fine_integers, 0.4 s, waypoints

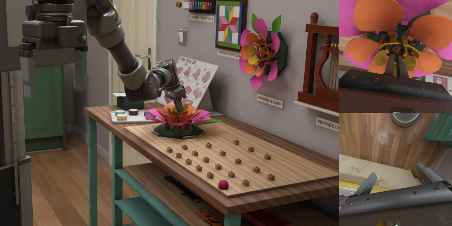R 505 -278 1261, 0 0 -100, 0 100 0, 110. L 29 837 938, 16 32 -93, -88 47 0, 9. Base. Camera 1203 -893 1432, -57 79 -23, 81 59 2
50463,-27799,126060,-2,-31413,-6,11000,2886,83657,93814,-14545,24153,2708,927,0,0,0

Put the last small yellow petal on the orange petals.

50478,-27819,126049,-5,-31414,-8,11000,2873,83651,92669,-14544,24152,2722,879,1,2,0
